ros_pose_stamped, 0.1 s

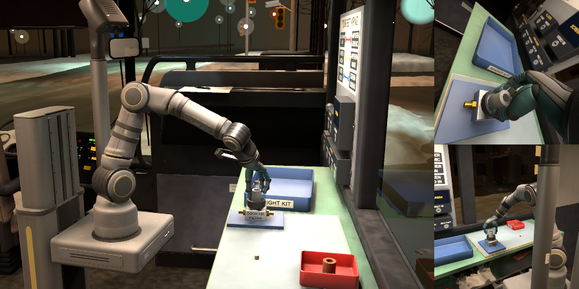R 461 143 968, 0 -1 -100, 47 88 -1, 47, tips 12 10 105, 18 70 105, 3 70 105. Base. Camera 714 -1182 1424, -27 94 -22, 96 27 0
pose: {position: {x: 0.4608, y: 0.1430, z: 0.9684}, orientation: {x: 0.243, y: 0.970, z: -0.006, w: 0.000}}
gripper: {position: 0.0472}
thumb: {thumb_x: 0.0120, thumb_y: 0.0098, thumb_z: 0.1045}
index: {index_x: 0.0178, index_y: 0.0695, index_z: 0.1052}
middle: {middle_x: 0.0028, middle_y: 0.0697, middle_z: 0.1051}
base: {forward: 0.0000, left: 0.0000, turn_left: 0.000}

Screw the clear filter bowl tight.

pose: {position: {x: 0.4601, y: 0.1418, z: 0.9680}, orientation: {x: 0.459, y: 0.888, z: -0.006, w: -0.001}}
gripper: {position: 0.0323}
thumb: {thumb_x: 0.0141, thumb_y: 0.0287, thumb_z: 0.1015}
index: {index_x: 0.0170, index_y: 0.0565, index_z: 0.1035}
middle: {middle_x: 0.0032, middle_y: 0.0613, middle_z: 0.1036}
base: {forward: 0.0001, left: 0.0001, turn_left: 0.000}
